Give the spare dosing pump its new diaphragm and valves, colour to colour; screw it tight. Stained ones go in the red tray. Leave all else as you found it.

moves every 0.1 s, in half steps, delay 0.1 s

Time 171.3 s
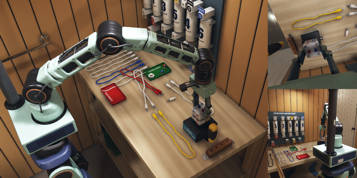C545 R548759476503600502448500585057e465655470

R462450488
R423472475499500503500
R399488468
R397500469
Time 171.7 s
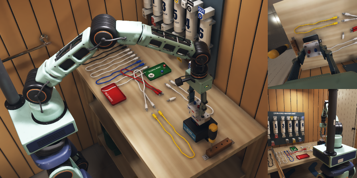C545 R537750472501600500448500586057e454642468

R409506472
R424506477
R457502486
hold
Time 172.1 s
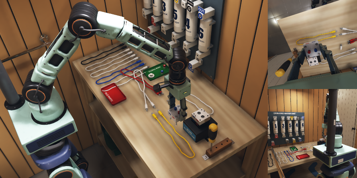C545 R519752466501600500448500586057e444633466

hold
hold
hold
R479512492
